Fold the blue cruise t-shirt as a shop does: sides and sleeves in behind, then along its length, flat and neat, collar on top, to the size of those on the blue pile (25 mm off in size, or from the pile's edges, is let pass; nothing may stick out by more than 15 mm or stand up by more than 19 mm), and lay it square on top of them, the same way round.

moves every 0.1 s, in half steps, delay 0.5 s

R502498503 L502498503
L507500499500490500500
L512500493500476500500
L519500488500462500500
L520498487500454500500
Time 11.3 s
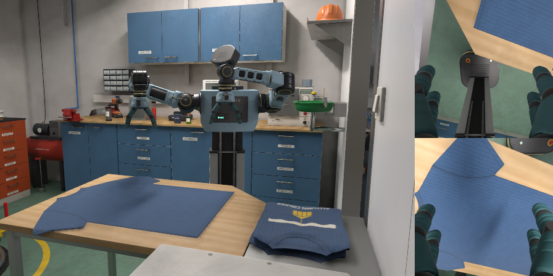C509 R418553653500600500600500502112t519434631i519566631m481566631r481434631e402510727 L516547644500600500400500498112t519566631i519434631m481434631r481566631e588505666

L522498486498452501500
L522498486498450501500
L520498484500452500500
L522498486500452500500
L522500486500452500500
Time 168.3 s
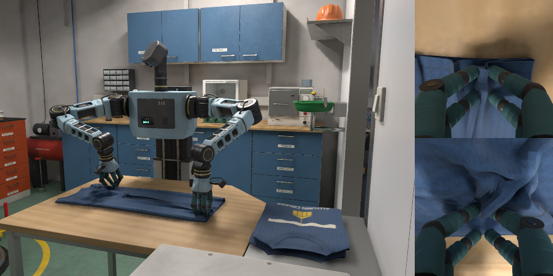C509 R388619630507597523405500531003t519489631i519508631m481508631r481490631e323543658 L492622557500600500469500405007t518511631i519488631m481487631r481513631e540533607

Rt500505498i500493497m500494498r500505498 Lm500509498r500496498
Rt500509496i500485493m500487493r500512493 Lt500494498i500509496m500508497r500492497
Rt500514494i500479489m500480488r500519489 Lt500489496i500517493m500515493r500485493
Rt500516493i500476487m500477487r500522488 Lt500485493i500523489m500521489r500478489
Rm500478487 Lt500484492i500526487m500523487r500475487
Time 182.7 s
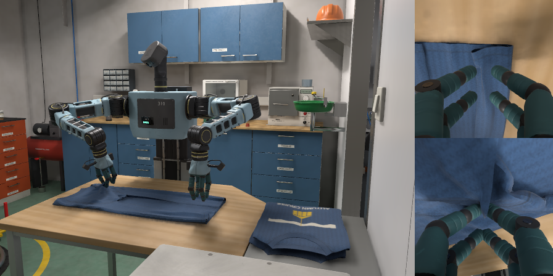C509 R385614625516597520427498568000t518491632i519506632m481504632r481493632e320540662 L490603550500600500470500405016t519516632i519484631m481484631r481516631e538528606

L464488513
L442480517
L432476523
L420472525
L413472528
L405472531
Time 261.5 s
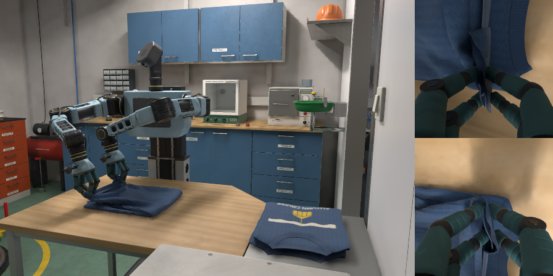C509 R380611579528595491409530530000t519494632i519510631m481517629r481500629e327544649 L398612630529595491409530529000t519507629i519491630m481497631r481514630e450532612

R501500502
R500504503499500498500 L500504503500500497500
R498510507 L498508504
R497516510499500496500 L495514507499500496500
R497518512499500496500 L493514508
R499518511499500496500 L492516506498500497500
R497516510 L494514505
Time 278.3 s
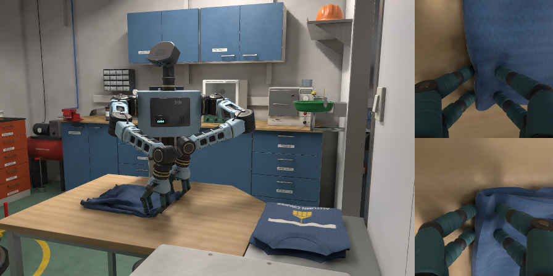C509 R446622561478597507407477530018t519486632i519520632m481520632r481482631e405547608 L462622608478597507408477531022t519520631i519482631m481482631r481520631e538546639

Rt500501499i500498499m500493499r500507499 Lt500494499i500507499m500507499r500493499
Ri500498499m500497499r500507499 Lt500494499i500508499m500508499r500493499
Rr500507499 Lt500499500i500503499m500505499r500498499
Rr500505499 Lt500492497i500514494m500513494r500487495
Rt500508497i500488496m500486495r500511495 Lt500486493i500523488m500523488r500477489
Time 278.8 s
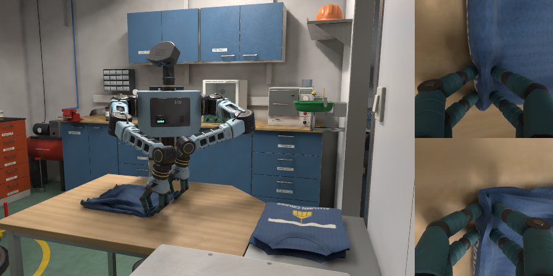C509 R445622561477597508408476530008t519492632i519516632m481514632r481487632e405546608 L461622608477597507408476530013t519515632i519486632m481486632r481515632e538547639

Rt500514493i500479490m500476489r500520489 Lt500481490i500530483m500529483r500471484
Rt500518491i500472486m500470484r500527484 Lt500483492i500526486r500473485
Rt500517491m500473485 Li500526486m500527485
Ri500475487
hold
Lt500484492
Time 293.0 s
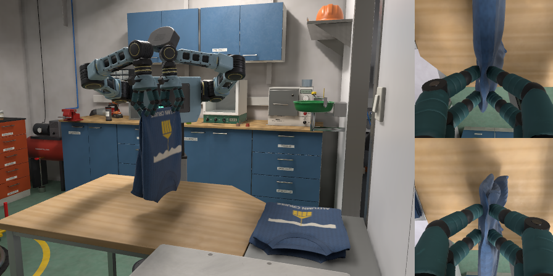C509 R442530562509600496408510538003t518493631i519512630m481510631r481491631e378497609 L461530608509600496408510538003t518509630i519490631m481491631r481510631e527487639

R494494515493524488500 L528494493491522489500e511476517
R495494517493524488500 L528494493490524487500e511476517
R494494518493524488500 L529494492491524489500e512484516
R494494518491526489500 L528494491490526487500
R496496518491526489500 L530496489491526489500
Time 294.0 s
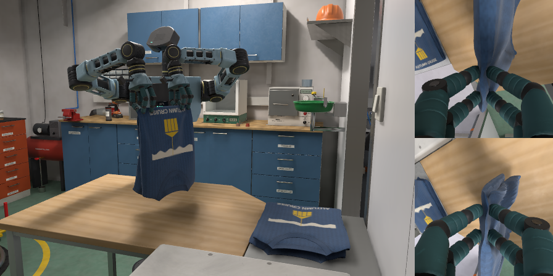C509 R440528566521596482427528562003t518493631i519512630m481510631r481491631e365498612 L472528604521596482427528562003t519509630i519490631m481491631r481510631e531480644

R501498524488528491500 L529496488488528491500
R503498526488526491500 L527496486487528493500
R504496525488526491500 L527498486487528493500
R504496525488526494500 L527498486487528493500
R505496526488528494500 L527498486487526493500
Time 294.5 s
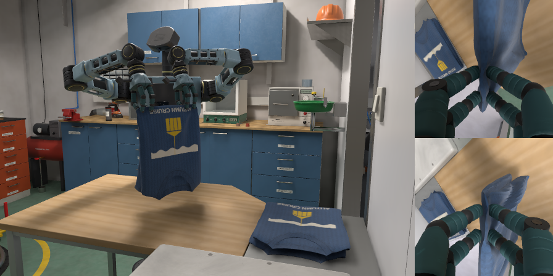C509 R439528570524593470442538572003t518493631i519512630m481510631r481491631e359499615 L478528601524593471442538572003t519509630i519490631m481491631r481510631e536480647

R505498526488528494500 L526498485487526493500
R508498527488526494500 L524498486488526494500
R507498525488526494500 L523496484488526494500
R508498527489524496500 L522496486489526496500e534524517
R507498525489524496500 L522498486488524497500
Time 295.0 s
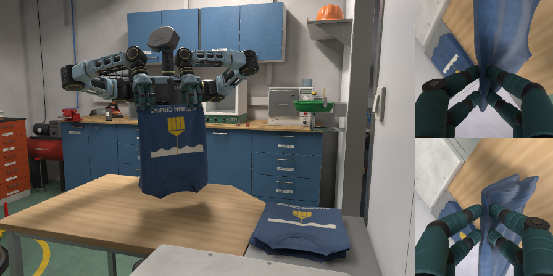C509 R440527574522588458459547578003t518493631i519512630m481510631r481491631e356498616 L483527597522588458459547578003t519509630i519490631m481491631r481510631e542482650

R509496524490524497500 L520498487488524497500
R510496523489522499500e525480493 L519498485488522497500
R510498523489522499500 L517496486488522497500
R510498523489520499500 L516496488490520497500
R509498521490520497500 L513498490490520497500
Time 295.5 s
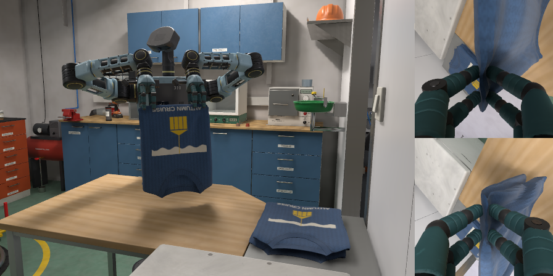C509 R441527579516583447476556580003t518493631i519512630m481510631r481491631e358496616 L488527593516583447476555580003t519509630i519490631m481491631r481510631e549484654

R510498520492518499500 L511498489492518499500
R508498517492518499500 L510500490492516499500
R508498517493516501500 L510498490492516499500
R507498515494514499500 L509498493493514501500
R504498512
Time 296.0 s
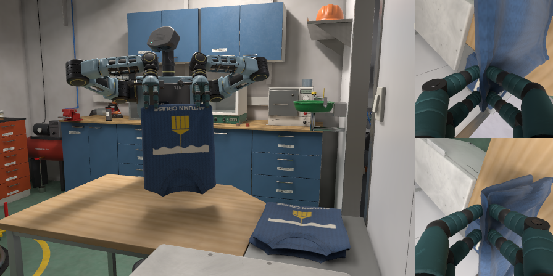C509 R443527583508579439489562578003t518493631i519512630m481510631r481491631e362493615 L492526590509579439490562578003t519509630i519490631m481491631r481510631e555488658

R502498509497504500500
hold
hold
hold
R498498501
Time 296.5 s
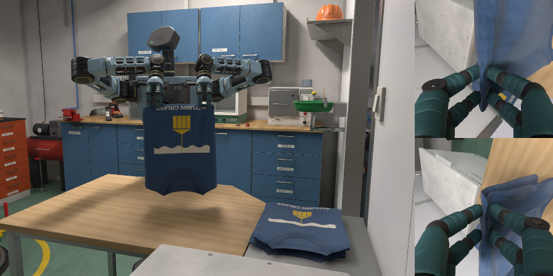C509 R445526586501575434499566575003t518493631i519512630m481510631r481491631e368491613 L494526587502575434499566575003t519509630i519490631m481491631r481510631e559491661

hold
hold
hold
L497498502
hold
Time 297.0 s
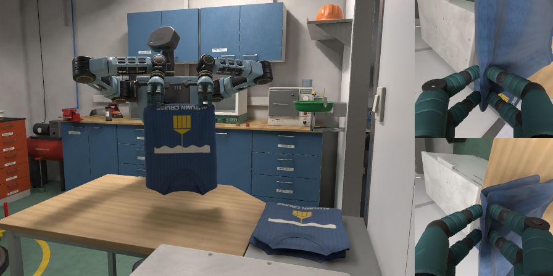C509 R445526586500574433500567574003t518493631i519512630m481510631r481491631e369490613 L494526586500574433500567574003t519509630i519490631m481491631r481510631e560492662

hold
hold
hold
hold
hold
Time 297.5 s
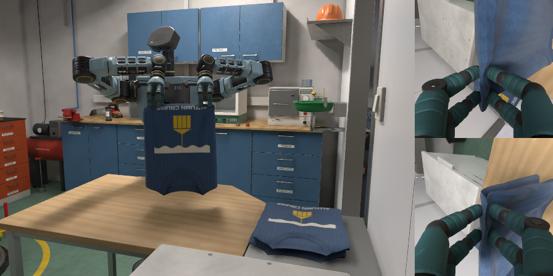C509 R445526586500574433500567574003t518493631i519512630m481510631r481491631e369490613 L494526586500574433500567574003t519509630i519490631m481491631r481510631e560492662

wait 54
B497504499
B490511497
B481521495
B473530493
B466539491
B460545489
B456549488
B455550487
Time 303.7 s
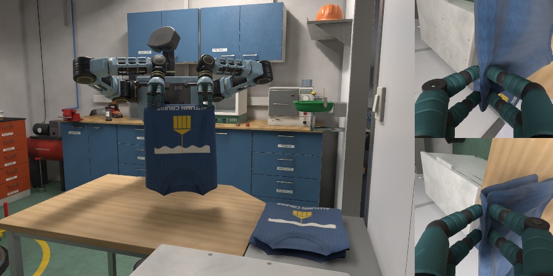C509 R445527588500575434500566575003t518493631i519512630m481510631r481491631e370490615 L495527588500575434501566575003t519509630i519490631m481491631r481510631e561492663

B455550487
B457548488
B461544489
B467538490
B473531492
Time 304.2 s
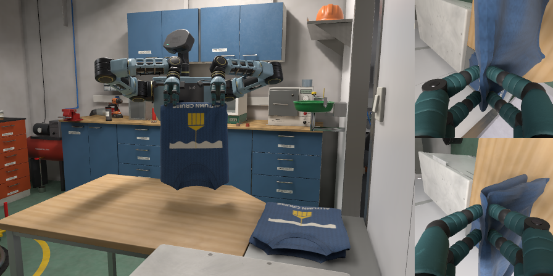C509 R460526612497574433503567574003t518493631i519512630m481510631r481491631e384490639 L509526610497574433503567574003t519509630i519490631m481491631r481510631e575492681

B481522495
B490511497
B498505499
B503508498
B507517497
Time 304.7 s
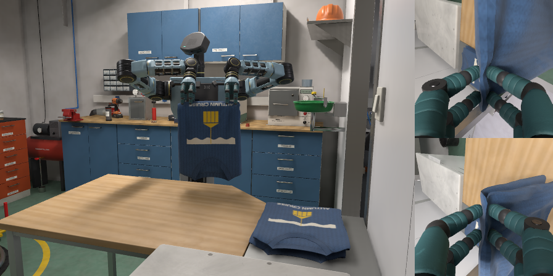C509 R475526636494574433506567574003t518493631i519512630m481510631r481491631e400490666 L523526632494574433506567574003t519509630i519490631m481491631r481510631e593492700

B510526495
B514535494
B517543492
B519550491
B521555489
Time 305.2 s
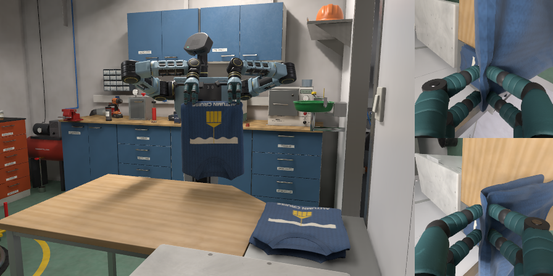C509 R477527639494574434507567574003t518493631i519512630m481510631r481491631e405490673 L526526634494575434507567574002t519509630i519490631m481491631r481510631e598492704

R498500501 B524560488
B526564488
B526566488
B526567487
B527568487
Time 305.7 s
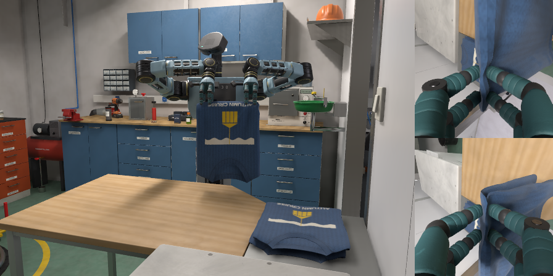C509 R497526634492574434508567574003t518493631i519512630m481510631r481491631e422490670 L545526628492574434509567574002t519509630i519490631m481491631r481510631e617492697

B527567487
B525564488
B524561488
B522556489
B520550490
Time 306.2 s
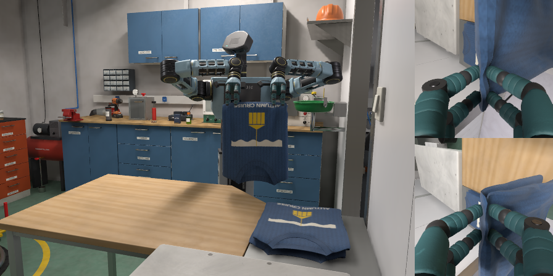C509 R526526624489574434512567573003t518493631i519512630m481510631r481491631e452490663 L574526616489574434512567574002t519509630i519490631m481491631r481510631e647492682

B517543492
B514536493
B511528495
B507520496
B504510498
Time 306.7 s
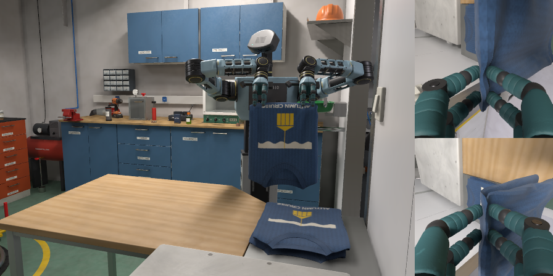C509 R553526614486574435515567573003t518493631i519512630m481510631r481491631e481490656 L601526604486574435515567573002t519509630i519490631m481491631r481510631e677492666

B504503499
B510499499
B520499498
B530498498
B540498497
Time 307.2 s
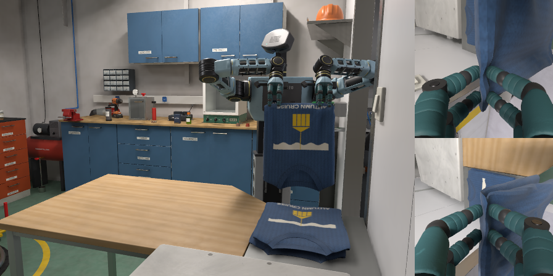C509 R566526608485574435516567573003t518493631i519512630m481510631r481491631e497490651 L614526597485574435516567573002t519509630i519490631m481491631r481510631e693492657

B547498496
B552498495
B553497495
B554497495
B552497496
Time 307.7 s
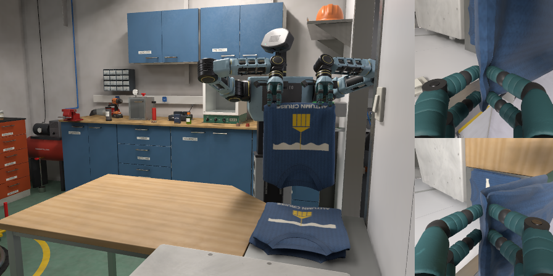C509 R564526600485574435517567572003t518493631i519512630m481510631r481491631e497490644 L612526589485574435517567572002t519509630i519490631m481491631r481510631e693492649

B548498496
B541498496
B533499497
B524499498
B513499499
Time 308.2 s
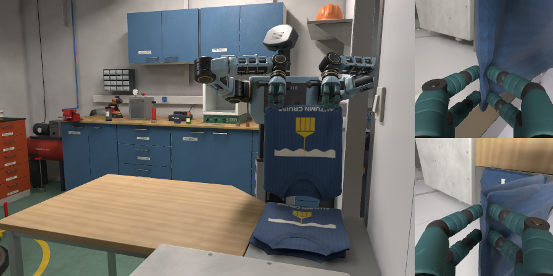C509 R560526573484574435518567572003t518493631i519512630m481510631r481491631e494490620 L608526561484574435518567572002t519509630i519490631m481491631r481510631e690492622

hold
hold
hold
hold
hold
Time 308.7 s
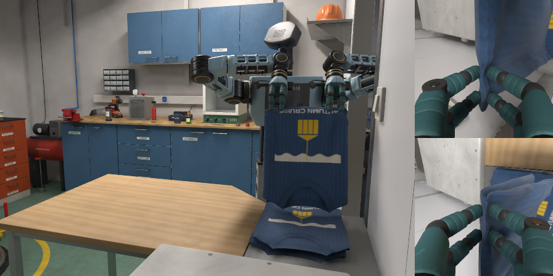C509 R557527556483574435519567572003t518493631i519512630m481510631r481491631e491490602 L605526543483575436519567572002t519509630i519490631m481491631r481510631e688492601

hold
hold
hold
hold
hold
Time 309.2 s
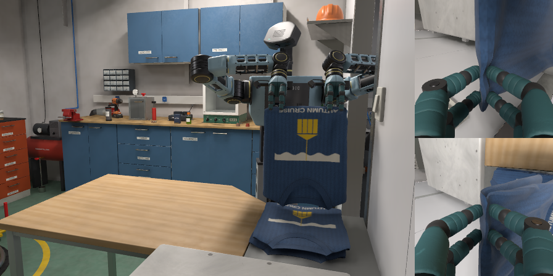C509 R557526556483574435519567572003t518493631i519512630m481510631r481491631e491490601 L605526544483574435519567572002t519509630i519490631m481491631r481510631e687492600

hold
hold
hold
hold
hold
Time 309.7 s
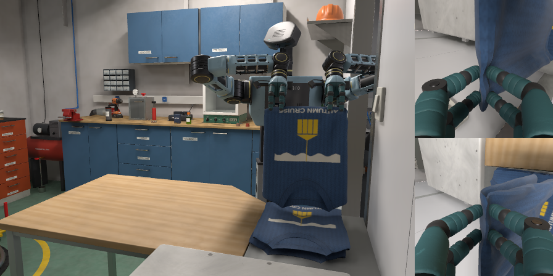C509 R557526556483574435519567572003t518493631i519512630m481510631r481491631e491490601 L605526544483574435519567572002t519509630i519490631m481491631r481510631e687492600

hold
hold
hold
hold
hold
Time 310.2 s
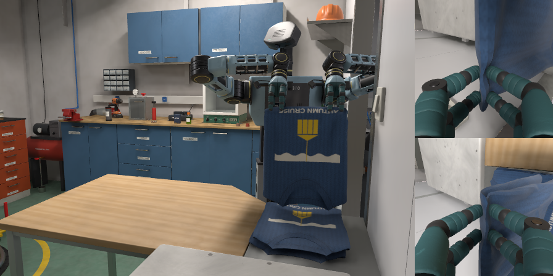C509 R557526556483574435519567572003t518493631i519512630m481510631r481491631e491490601 L605526543483574435519567572002t519509630i519490631m481491631r481510631e687492600

hold
hold
hold
hold
hold
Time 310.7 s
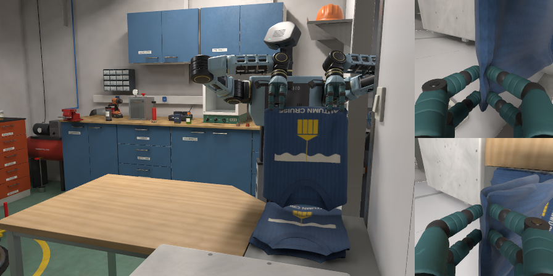C509 R557526556483574435519567572003t518493631i519512630m481510631r481491631e491490601 L605526543483574435519567572002t519509630i519490631m481491631r481510631e687492600

hold
hold
hold
hold
hold
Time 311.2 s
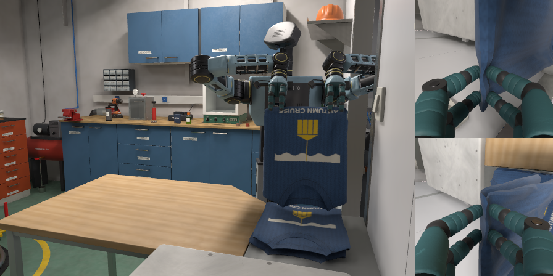C509 R557526556483574435519567572003t518493631i519512630m481510631r481491631e491490601 L605526543483574435519567572002t519509630i519490631m481491631r481510631e687492600

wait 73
R496498495497500500500 L498498494497496500500
R493498488496500501500 L496500485496492501500
R491500479493500501500 L493500475491488502500
R489500473491500502500 L491500469491486502500
R488500466488500501500 L487500464488484501500
R489500463487498503500 L486500460488482501500
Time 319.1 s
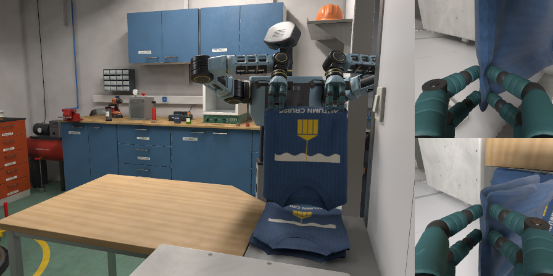C509 R557526556483574435519567572003t518493631i519512630m481510631r481491631e491490601 L605526543483574435519567572002t519509630i519490631m481491631r481510631e687492600

R488500459487498503500 L485500458486482501500
R487500457487498503500 L484500454486480501500
R485502456487500503500 L484500451486482501500
R486502453487500503500 L485500448486482501500
R484502451487500503500 L485502448486484501500
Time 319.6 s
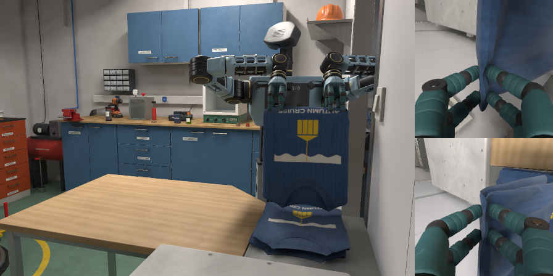C509 R556526551482571432518570569003t518493631i519512630m481510631r481491631e490491601 L603526538488571431513570570002t519509630i519490631m481491631r481510631e684491597

R486502450487498503500 L484502447487484500500
R486500453487498503500 L485502448487486500500
R487502454487498503500 L485502448487488500500
R487502457488500501500 L486502453487490500500
R489502460488500501500 L488502456489492499500
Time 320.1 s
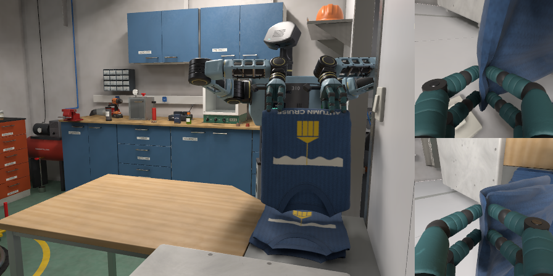C509 R553527541481565426516576563003t518493631i519512630m481510631r481491631e489493601 L600527528497565424503576565002t519509630i519490631m481491631r481509631e676491592

R490500465491500502500e502500499 L490500462492492499500
R492500471491498502500 L492500468492494499500
R494500482 L495500481
R497498492 L498500491
hold
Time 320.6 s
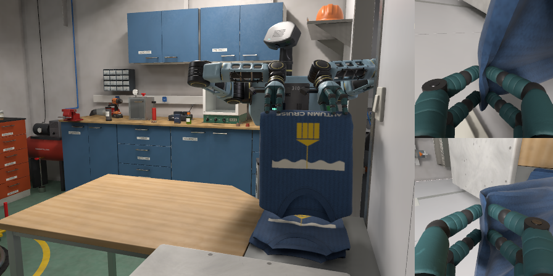C509 R550527531481558421514581557003t518493631i519512630m481510631r481491631e489495600 L597527516504559419497581558002t519509630i519490631m481491631r481509630e667492587

hold
hold
hold
R498500494 L499500493
R495500484497502500500 L495500481497498500500
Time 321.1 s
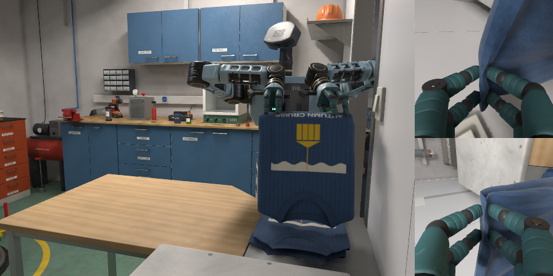C509 R548528525481555418512584553003t518493631i519511630m481510631r481491631e489496600 L595528510508555417495584555002t519509630i519490631m481491631r481509630e662493586

R492502471496502501500 L491500469
R489502463 L490502462494498499500
R487502457494500502500 L488502456494498499500
R487502454493500501500 L487502454493498501500
R486502450 L486502450493498501500
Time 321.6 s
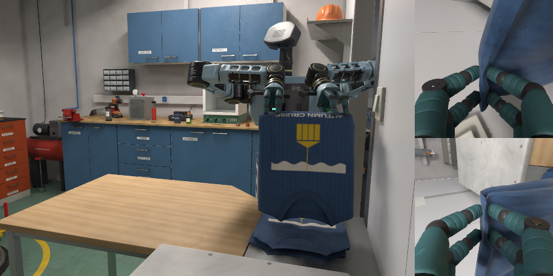C509 R548528524481554418512584553003t518493631i519511630m481510631r481491631e489496600 L595528510508555417495584554002t519509630i519490631m481491631r481509630e662493586

R485502448493500501500 L484502447492500499500
R482504445493500501500 L484502444492502499500
R481504444491500502500 L484504441492504499500
R483506442 L484504441493506501500
R483504442494500502500 L483504442493508501500
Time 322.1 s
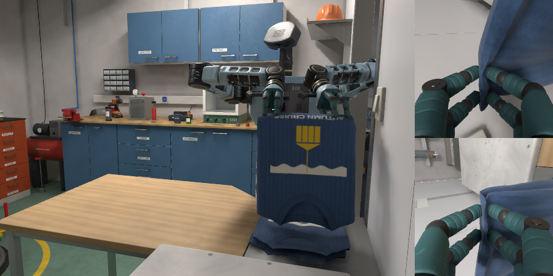C509 R546528516480552417512585551003t518492631i519511630m481510631r481491631e490497599 L593528501509553415495585552002t519509630i519490631m481491631r481509630e656495584

R482506445494500502500 L485506446493510501500
R484506447493500501500e520508487 L486506447493514501500
R484506451 L487506451494516499500
R486506453496500501500 L487506454494516499500
R488506459496502501500 L488506459494516499500
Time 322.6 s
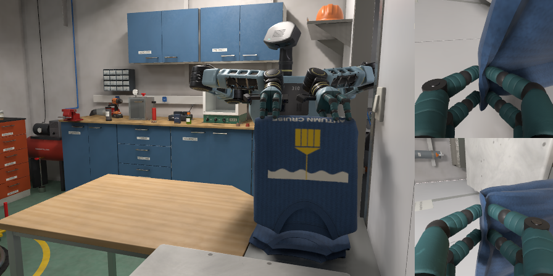C509 R542529505479549415512587547003t518492631i519511630m481510631r481491631e492500597 L589529489509549413495587549002t519509629i519490631m481490631r481509630e647498582

R489506463496502501500 L490506462496516501500
R490506467496502501500 L491506466496514501500
R492504473 L495504474497512500500
R495502484 L496502485497508500500
R498500494
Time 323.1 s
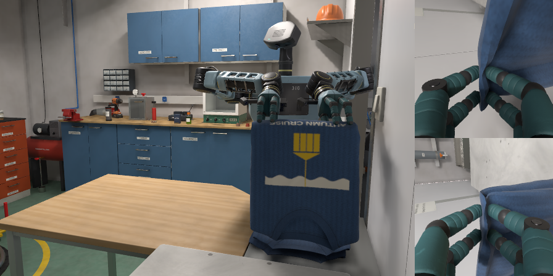C509 R538531493478546414511589544003t518492631i519511630m481510631r481491631e496501595 L585531478501546411500589546002t519509629i519490631m481490632r481509630e640502581

hold
hold
hold
hold
hold
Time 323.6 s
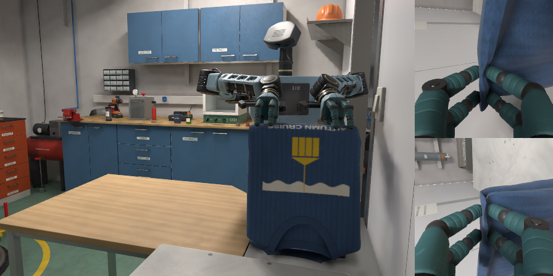C509 R536532486477544413511590543003t518492631i519511630m481510631r481491631e499503593 L583532470493544411504590544002t519509629i519490631m481490631r481509630e634506581

L505498506
L505498506
hold
hold
hold
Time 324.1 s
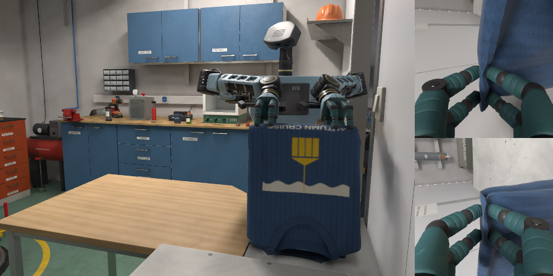C509 R536532486477544413511590543003t518492631i519511630m481510631r481491631e499503592 L583532470492544411504590544002t519509629i519490631m481490631r481509630e634507581

hold
hold
hold
hold
hold
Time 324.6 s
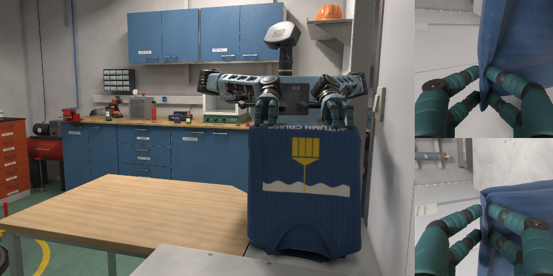C509 R536532486477544413511590543003t518492631i519511630m481510631r481491631e499503592 L583532470492544411504590544002t519509629i519490631m481490631r481509630e634506581

hold
hold
hold
hold
hold
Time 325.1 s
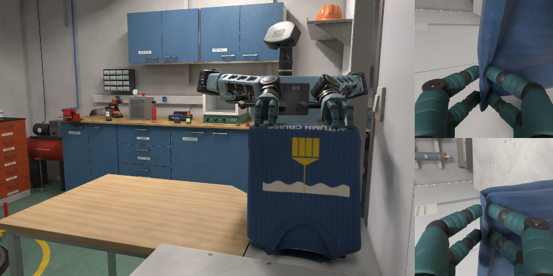C509 R536532486477544413511590543003t518492631i519511630m481510631r481491631e499503592 L583532470492544411504590544002t519509629i519490631m481490631r481509630e634506581

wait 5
R502506503 L505506506
R504516505 L506516508
R506524508 L506526511
R507528512 L508530514498498501500
R508528519 L510528520500494500500
R509526528 L512526529500492500500
R512522534 L511520537500490500500
R514518540 L514516540502490499500
R515514544502502499500 L515514544503488500500
R514512547 L516512546503488500500
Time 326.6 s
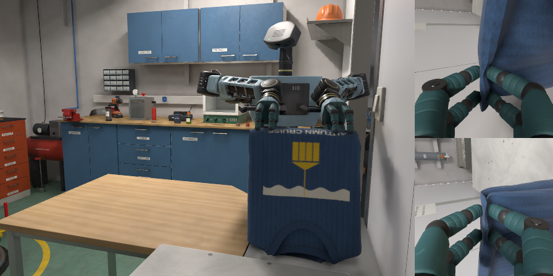C509 R536536486477544413511590543003t518492631i519511630m481510631r481491631e499505592 L583536471492544410504590544002t519509629i519490631m481490631r481509630e636508581

R514512547504500499500e489496506 L516514549503488500500
R516512549504500499500e489496506 L516512549504490499500
R516514549504500499500e489498506 L516514549504490499500
R517516550504500499500e491502505 L517516550504492499500
R516518549504500499500e491504505 L516518549506494501500
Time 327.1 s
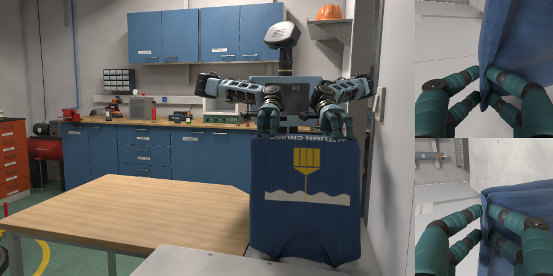C509 R539541492477544413511590543003t518492631i519511630m481510631r481491631e497506593 L586541477498544410501590544002t519509629i519490631m481490632r481509630e642507580

R514520547504500499500e497500502 L516520549506496501500
R515520544504500499500e498502501 L516520546506496501500
R513522543506502498500e500502500 L516522543
R512522541e496510501 L515522539506498501500
R511522540506500498500e496510501 L513522536
